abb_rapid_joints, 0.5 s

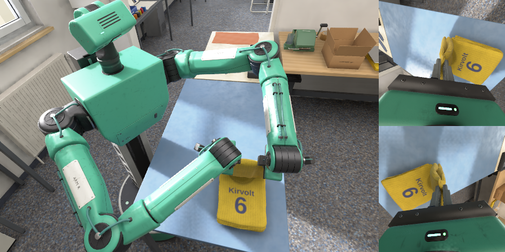R joints 77 12 -74 94 -83 80 -134, 503 129 244, -23 45 -86, -48 72 50, 7. L joints 107 23 -116 80 109 -104 -95, 614 206 245, -32 39 -86, 47 -72 -50, 7. Torso joints 644. Base. Camera 761 -252 910, -54 44 -72, 70 71 -8
T_ROB_R: MoveAbsJ [77.2,11.9,-73.9,93.9,-83.4,80.0,-133.5], vmax, fine, tool0;
T_ROB_R: g_MoveTo 7.1;
T_ROB_L: MoveAbsJ [106.5,22.9,-116.1,79.6,109.0,-104.3,-95.3], vmax, fine, tool0;
T_ROB_L: g_MoveTo 7.3;
Set_torso [643.6];
Set_base [0.0,0.0,0.0];

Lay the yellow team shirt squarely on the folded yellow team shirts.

T_ROB_R: MoveAbsJ [75.8,15.2,-73.8,93.3,-83.2,80.3,-137.7], vmax, fine, tool0;
T_ROB_R: g_MoveTo 6.7;
T_ROB_L: MoveAbsJ [103.6,18.1,-115.3,73.5,108.4,-104.1,-96.1], vmax, fine, tool0;
T_ROB_L: g_MoveTo 7.1;
Set_base [0.2,-0.1,0.0];
